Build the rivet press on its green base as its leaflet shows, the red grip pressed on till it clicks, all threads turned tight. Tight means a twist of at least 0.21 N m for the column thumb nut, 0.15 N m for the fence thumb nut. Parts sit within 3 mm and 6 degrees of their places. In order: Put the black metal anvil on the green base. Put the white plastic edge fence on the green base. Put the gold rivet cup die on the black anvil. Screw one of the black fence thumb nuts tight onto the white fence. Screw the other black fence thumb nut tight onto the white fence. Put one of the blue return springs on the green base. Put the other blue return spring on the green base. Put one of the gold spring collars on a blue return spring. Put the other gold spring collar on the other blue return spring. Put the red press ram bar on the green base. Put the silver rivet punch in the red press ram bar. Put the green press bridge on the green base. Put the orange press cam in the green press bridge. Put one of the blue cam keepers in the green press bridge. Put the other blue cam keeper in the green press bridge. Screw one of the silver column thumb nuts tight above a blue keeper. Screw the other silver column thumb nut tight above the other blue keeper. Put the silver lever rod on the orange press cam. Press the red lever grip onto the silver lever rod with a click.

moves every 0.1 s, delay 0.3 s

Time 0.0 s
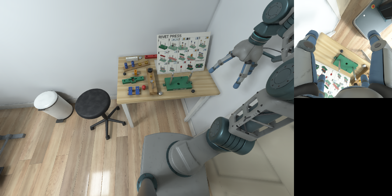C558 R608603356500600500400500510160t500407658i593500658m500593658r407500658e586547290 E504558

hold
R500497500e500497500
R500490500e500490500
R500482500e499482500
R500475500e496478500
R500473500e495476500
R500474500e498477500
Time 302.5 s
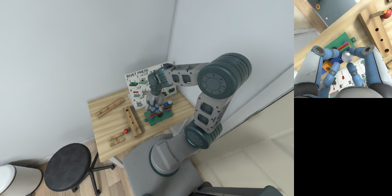C552 R512656357500600499441500581034t500472657i536500659m500525657r474500657e549549312 E472552

R485500489501496500500t500506498i492500497
R491500486501496501500t500508498i499500500
R500500485500496501500t500509498i503500501m500501500
R508500484500496500500t500507498
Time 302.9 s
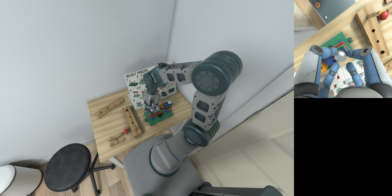C552 R507656355501600500437501578041t500467659i524500656m500527657r472500658e547549313 E472552

R514501488499496500500t500503499r509500498
R516501496499496500500t500498500r512500496
R516501505500496500500i501500500r511500496
R515501512500497499500m500495499r509500497
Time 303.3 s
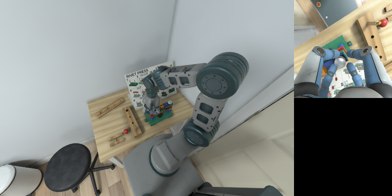C552 R510656350500600500433500574034t500475657i527500657m500528658r465500660e550548308 E472552

R509501515499497499500m500492498r502500499
R500500516499497500500m500490497r498500501
R491500515500497500500m500491497r496500501
R485501512501497500500i493500498m500495498r497500501
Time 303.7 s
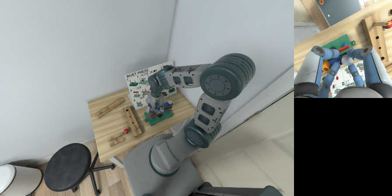C552 R514656355500600499428501569039t500473657i532500658m500531659r476500656e551548309 E472552

R484501504501497500500i489500497m500501500
R484500495501496500500i489500497
R486500488501496500500i494500498m500501501r501500500
R490501485501496501500t500510497i492500497m500493498r508500497
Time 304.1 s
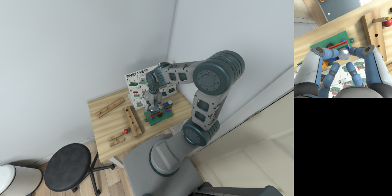C552 R510656358500600499425501566037t500469658i532500658m500525656r473500657e547549313 E472552

R499501485501496501500t500515494i488500494m500486494r514500494
R507500485500496501500t500515494i486500494m500484493r521500491
R513500487499496500500t500508497i493500497m500491496r520500492
R516501492498496500500t500500501i501500500m500498499r520501492
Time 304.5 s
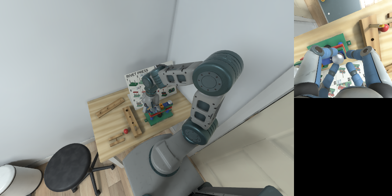C552 R507656353500600501422499562030t500472657i521500654m500520655r469500658e548548311 E472552

R518502499498496499500t500497501i506500502m500501500r515500494
R517504507498496499500t500493503i514500506m500508503r502500500
R511505513499497499500m500505503
R504505516499497498500r494500503
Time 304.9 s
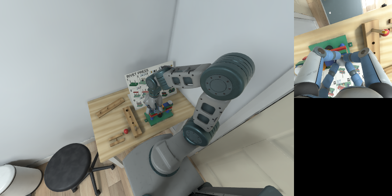C552 R512655352499600501418498557028t500478655i516500652m500525656r476500656e552548308 E472552

R494503514500497498500i503500502
R486504511500497499500i500500501m500498499
R482505505501497500500i496500500m500497499
R484504497501497500500i493500499
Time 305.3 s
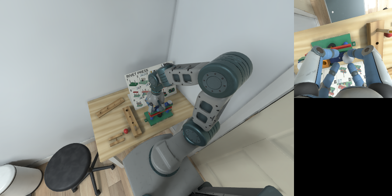C552 R513655357500600499415500552039t500473657i532500658m500531659r473500658e550548312 E472552

R487501488501496500500i493500499
R490501483501496500500t500505499i495500499e501501491
R498501484501496501500t500508498i499500500
R507500486500496501500t500509498i501500500
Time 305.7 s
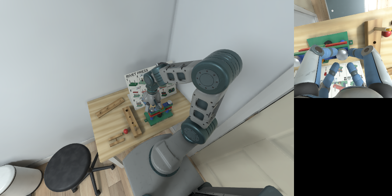C552 R507656355501600499412501548043t500466659i528500658m500528658r473500658e547549314 E472552

R514500490499496500500t500507498r505500498
R518501495499496500500t500502500r510500497
R517501503500496500500t500498500r512500496
R513500511500496500500r511500497
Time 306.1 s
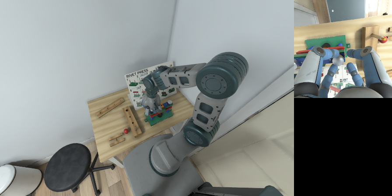C552 R509656351500600500409500542034t500475657i527500658m500528658r464500660e550548308 E472552

R507501516500497499500t500498500m500494498r508500497
R501500518500497499500m500490497r501500500
R493500514500497499500m500489496r497500501
R485500510500497500500m500491497
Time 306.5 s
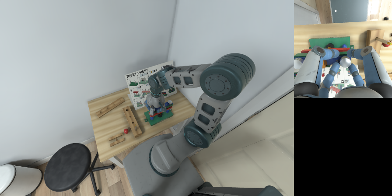C552 R514656354500600500407500537043t500473657i528500658m500535660r476500656e551548309 E472552

R482501504501497500500i492500498r497500501
R483500497501496500500i489500497m500501501
R488500489501496501500i489500496m500503501
R492500483500496501500i492500497
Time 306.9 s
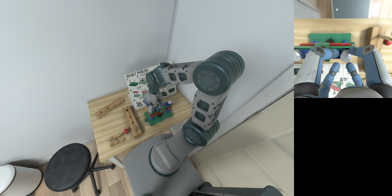C552 R509657357501600499405501532033t500472657i534500659m500524656r473500657e547549314 E472552

R498500482500496501500t500508498i498500499
R506500486500496501500t500509498i502500501
R513500490500496500500t500508498i503500501
R518501496499496499500t500505498i503500501r507500498
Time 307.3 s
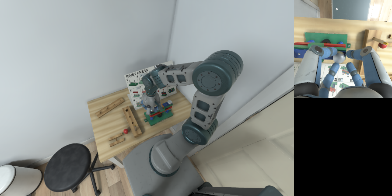C552 R507656352500600500403500526039t500469658i524500656m500527657r468500659e548548311 E472552

R517501503499496500500t500499500r511500497
R513500510500496500500r512500496
R507500516500497499500t500497501r510500497
R501501518500497499500m500492498r504500499
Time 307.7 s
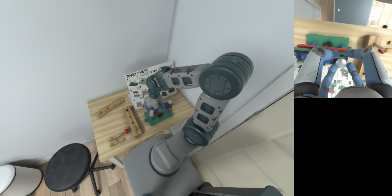C552 R512656351500600500402500520036t500475656i527500657m500531658r468500659e551548308 E472552

R493501515500497500500m500490497r498500500
R486501509500497500500m500490497r496500501
R482500504501497500500i494500499m500493498
R482500497501496500500i490500497m500499500
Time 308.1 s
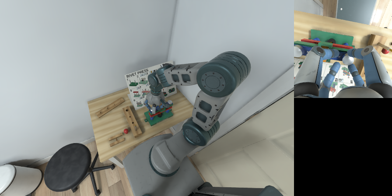C552 R513657357500600499401500515039t500473657i533500659m500530658r476500656e549548312 E472552

R488499489501496500500i489500497m500502501
R494500483500496500500i490500497m500503501
R499500481500496501500t500507498
R505500485500496501500t500509497i501500500
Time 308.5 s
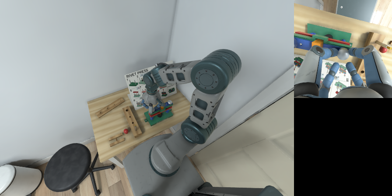C552 R507657356501600500400501510040t500467659i529500658m500525657r473500657e546549313 E472552

R509500490500497500500t500509497i503500501
R507500493499498500500t500507498i504500501r505500499
Rt500504499r509500498
Rt500500501r512500497
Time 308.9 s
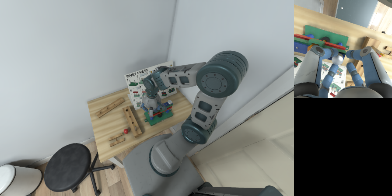C552 R509657351500600501400500504035t500473657i525500657m500527657r465500659e550548310 E472552

Rr514500496
R503501497t500498500r516500495
R509501499t500498500r518500495
R516501501r519500494
R516501506r520500494
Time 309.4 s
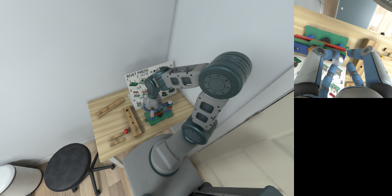C552 R509656350499600501400499503033t500475657i528500657m500527657r463500660e551548309 E472552

R511500511r519500493
R503500516
R497501517t500499500m500491497r509500496
R490501512500501499500m500488497r497500501
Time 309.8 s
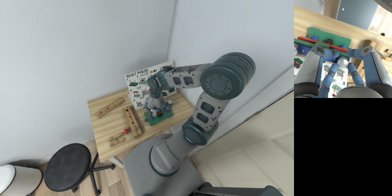C552 R513657353499600500400499503042t500473657i528500657m500534659r474500657e551548309 E472552

R484500506m500490497r490500504
R481500499i493500498r489500504
R483500493i490500497m500501500r492500503
R491500487i489500497m500503501
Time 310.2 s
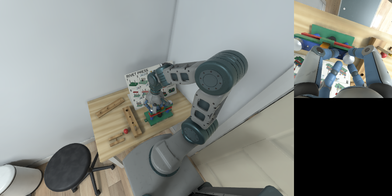C552 R511657357500600499400500504036t500472657i535500659m500528657r483500654e547548314 E472552

R497500482t500505499i492500498
R503500482t500508498i498500499
R509500487t500510498i502500500
R515500493t500508498i503500501
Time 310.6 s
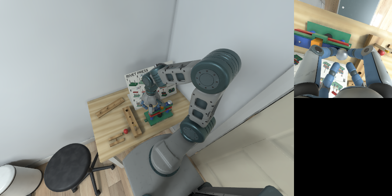C552 R507657353501600500400501504042t500466659i525500657m500527657r473500657e547548313 E472552

R518501499t500505498r507500498
R516502506t500499500r510500497
R510501513t500497501r511500497
R503500517r509500497
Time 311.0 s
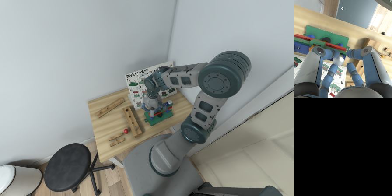C552 R512657351500600500400500504033t500475657i527500657m500527657r465500659e551548309 E472552

R498501518m500492498r503500499
R490501512m500490497r499500500
R484500506m500491497r497500501
R481500500i493500498
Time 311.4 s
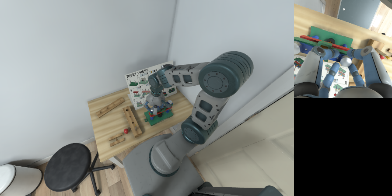C552 R513657356500600500400500504043t500473657i528500658m500534659r475500656e550548312 E472552

R484500493i490500497m500500501
R491500487i489500497m500502501
R496500481i491500497e505501488
R502500482t500508498i497500499
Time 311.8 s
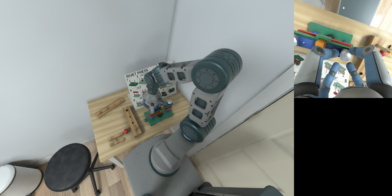C552 R508657357501600500400501504036t500470658i533500659m500525656r473500657e547548314 E472552

R509500486t500509497i502500500m500501500
R515501494t500508497i503500501
R519502499t500505498i503500501r507500498
R517501506t500499500r510500497
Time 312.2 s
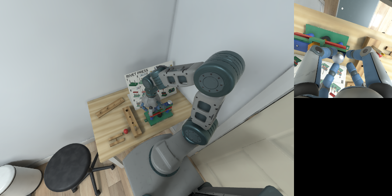C552 R508656351500600501400500504038t500470659i524500656m500527657r468500659e549548310 E472552

R510500513t500497501r511500497
R502500518r509500497
R497501518m500491498r502500500
R490501512m500490497r498500500
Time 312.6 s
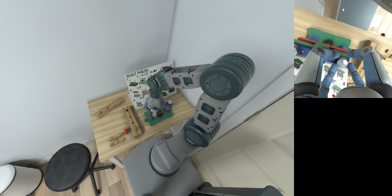C552 R514656352500600500400500503040t500474656i527500657m500534659r471500658e551548309 E472552

R484500506m500491497r497500501
R481501500i493500498m500493498
R483501493i490500497m500499500
R491501487i489500497m500503501
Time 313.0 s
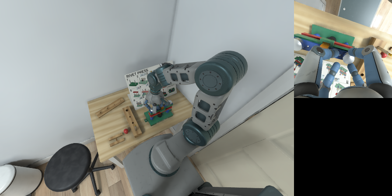C552 R511656358500600499400500504036t500472657i535500659m500528657r474500657e547549314 E472552

R497500481i491500498
R502501482t500507499i498500500
R508501487t500509498i502500500
R515501493t500508498i503500501
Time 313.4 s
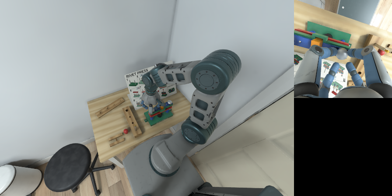C552 R507657354501600500400501504041t500466659i526500657m500526657r473500657e547548312 E472552

R519501499t500506498i503500501
R517502506t500499500r509500498
R510501512r510500497
R503501517t500497501r508500498
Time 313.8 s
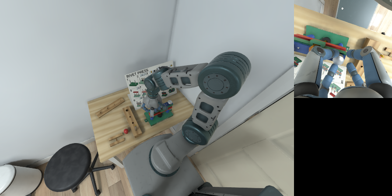C552 R511656351500600501400500504034t500475657i526500657m500527657r465500659e551548308 E472552

R497502518m500493499r501500500
R490502513m500491498r498500501
R484501506m500491498
R481501499i494500498m500495498
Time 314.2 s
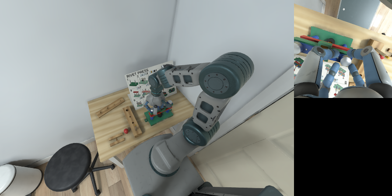C552 R513656356500600500400500504042t500473657i528500658m500534659r475500657e550548312 E472552

R483501493i491500498m500500499
R491500487i490500497m500502500
R496501482i492500498m500503501
R502501481t500507498i498500500
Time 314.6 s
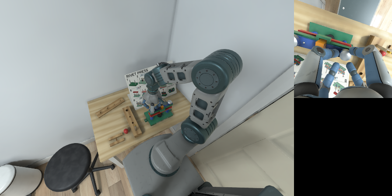C552 R508657357501600499400501504035t500471658i533500659m500525657r473500658e547549314 E472552

R508501486t500509498i502500501
R515500493t500508497
R520501499t500506498r506500498
R518502506t500501499i501500500r509500497
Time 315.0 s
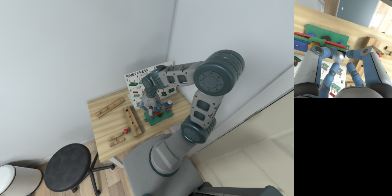C552 R508656351500600501400500504039t500469658i525500657m500527657r469500659e550548310 E472552

R511501513t500498501r511500497
R502501517t500497501m500497499r508500497
R497501519m500492498r502500499
R490502512m500490498r498500501
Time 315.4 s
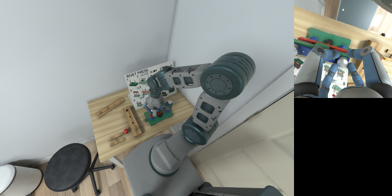C552 R513656352500600500400500503038t500475656i527500658m500532659r470500658e551548310 E472552

R484500506m500491497
R481500500i494500498
R483500494i491500497m500500499
R490500487i489500497m500503501
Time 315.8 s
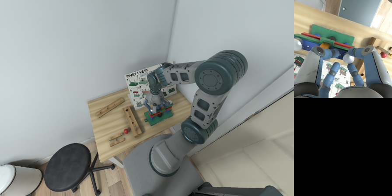C552 R511657357500600499400500504036t500473657i534500659m500528658r474500657e547548314 E472552

R496500481
R502501480t500507498i497500499
R508501485t500509498i502500501
R515501494t500508498
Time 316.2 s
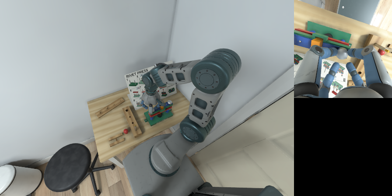C552 R507656355501600500400501504042t500466659i527500657m500526657r473500658e547548312 E472552

R520502500r506500498
R518502506t500499500r509500497
R510501512i501500500r510500497
R502501517t500497501r508500498
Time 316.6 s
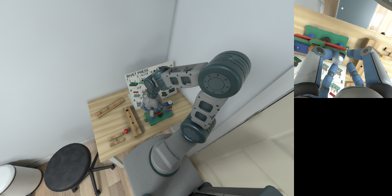C552 R512656351500600501400500504033t500475657i527500658m500527657r466500659e551548309 E472552

R497502518m500493499r501500500
R490501513m500491498r498500501
R484500506m500491498
R481500499i494500499m500495499
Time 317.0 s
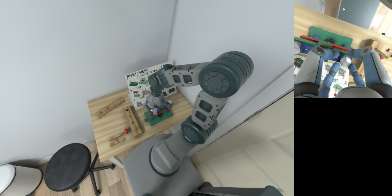C552 R513657356500600499400500504041t500472658i530500658m500533659r475500657e549548312 E472552

R483501495i490500497m500500499
R491500494i489500497m500502500r499500500
Ri491500497
R496501496t500507498m500502501
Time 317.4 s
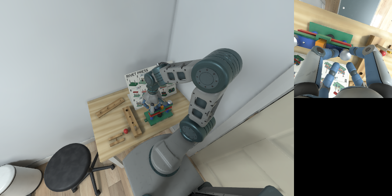C552 R508657357500600500400501504036t500470658i533500659m500525657r473500658e547548314 E472552

Rt500508497
Rt500510497
R497501493t500511497
R497501486t500512497
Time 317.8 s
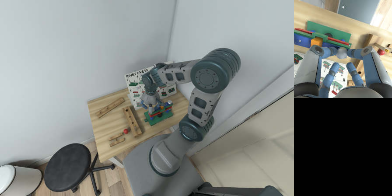C552 R507656356501600500400501504042t500466659i527500657m500527658r472500658e546548314 E472552

R500501482t500513496
R505501483t500514496i502500501
R510501490t500513496i504500502
R516502496t500508497r504500499
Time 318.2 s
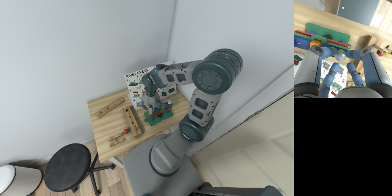C552 R508656352501600500400501504038t500471658i523500656m500528658r470500658e548548312 E472552

R518502503r508500498
R514502509t500496501r510500498
R506501515t500492503i501500500r509500498
R500501519m500494498
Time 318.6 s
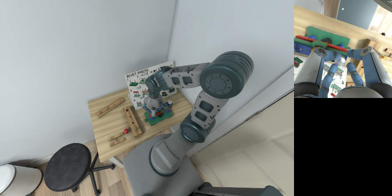C552 R513656351500600500400500504029t500481654i527500658m500529658r467500659e551547309 E472552

R494501516m500491497r500500499
R487500509m500490497r498500501
R481500503t500499500m500492497
R480501497i492500497m500498499r498500500e493503501
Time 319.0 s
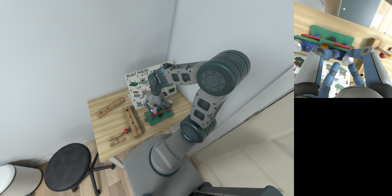C552 R512657357500600499400500504037t500473657i533500659m500530658r475500657e549548313 E472552

R486500490i489500497m500502501r499500500
R494500482i490500497
R499501480t500506499i494500498
R505501483t500508498i501500500
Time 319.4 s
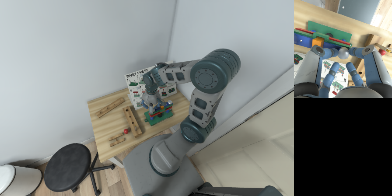C552 R507657356501600500400501505039t500468659i530500658m500526656r473500657e546549314 E472552

R512501490t500509498
R518501496t500507498
R519502503t500502499r508500498
R514502509t500498500r510500497
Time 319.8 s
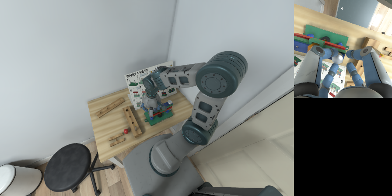C552 R509656351500600501400500504035t500473657i526500657m500527657r466500659e550548309 E472552

R506501515t500497501r509500497
R500501519
R493501516m500491497r500500501
R487501509m500490497r498500501
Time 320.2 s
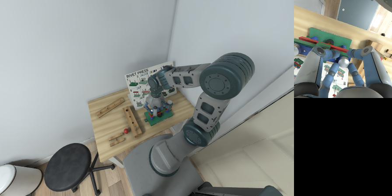C552 R514657354500600500400500503042t500473657i527500657m500535659r473500657e551548310 E472552

R481500503
R481501497i493500499m500498500
R486500490i490500498m500502501r499500500
R493500483i491500498
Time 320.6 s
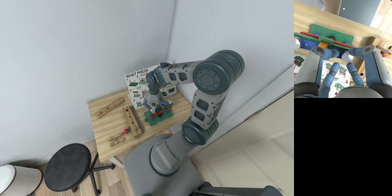C552 R509657357500600499400500504034t500473658i535500659m500526657r473500657e547549314 E472552

R499501480t500506498
R505501483t500509497i500500499
R511500491t500509497i502500500
R518501497t500507498
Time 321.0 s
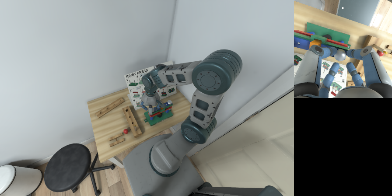C552 R507657352501600500400501504042t500466659i525500657m500527658r472500658e548548312 E472552

R519501503t500503500i502500501r508500498
R514501509t500498501r510500497
R506500515r510500497
R500501518m500494498r506500498
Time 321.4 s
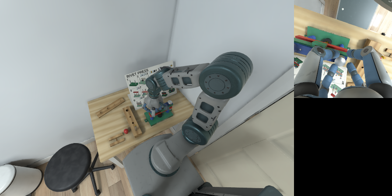C552 R512657351500600500400500504035t500476657i527500657m500529658r467500659e551548309 E472552

R495501511m500491497r499500500
R490500497t500499500m500490497r497500501
R489501491i497500499m500492497
R494503493
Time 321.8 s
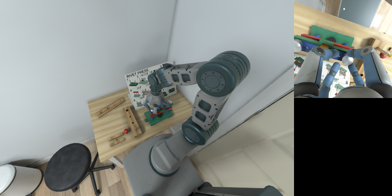C552 R513657356500600499400500504040t500473657i530500658m500532659r475500656e549548312 E472552

R499504498m500501500
R500502500m500503501
hold
hold
